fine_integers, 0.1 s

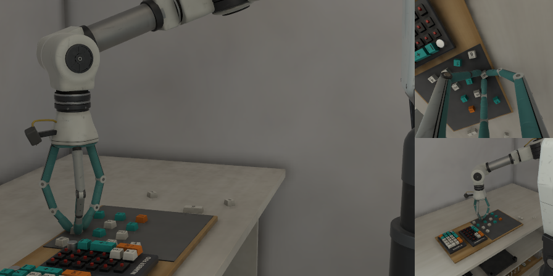R 576 -128 27, 0 0 -100, 52 -86 0, 14, tips 0 -14 199, 11 7 199, -12 8 199. Base. Camera 138 891 399, 20 -96 -20, -98 -20 1
57624,-12840,2659,30217,8427,21,1431,0,-1352,19894,1118,651,19868,-1196,767,19913,0,0,0

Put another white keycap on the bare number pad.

57625,-12835,2660,30216,8427,31,33,0,-959,19799,840,459,19772,-690,282,19715,2,1,-1
